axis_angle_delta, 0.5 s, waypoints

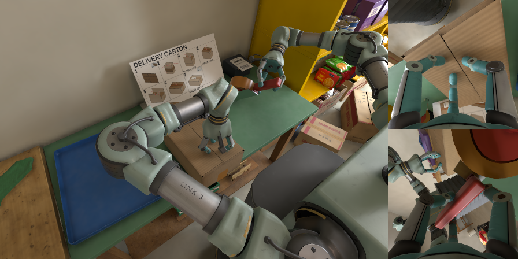R 492 -214 194, -39 81 -43, -47 -58 -66, 56, tips 0 -4 143, 38 32 147, -47 26 146. L 405 92 128, 0 0 -100, -2 100 0, 38, tips 0 28 145, 23 -13 145, -23 -13 145. Base. Camera 103 377 733, 52 -35 -78, -57 -82 -2

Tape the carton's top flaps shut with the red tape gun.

right position: 4.6 5.5 5.6; rotation: 0.59 0.49 -0.64 23.7; gripper: 4.1; thumb: 0.0 1.3 -0.8; index: -0.7 -1.8 -0.2; middle: 0.8 -0.8 -0.1
left position: 0.0 0.1 -0.5; rotation: -0.29 0.81 -0.51 0.2; gripper: 4.8; thumb: 0.0 0.4 0.1; index: 0.4 -0.2 0.1; middle: -0.4 -0.2 0.1
base: 0.0 0.0 0.0
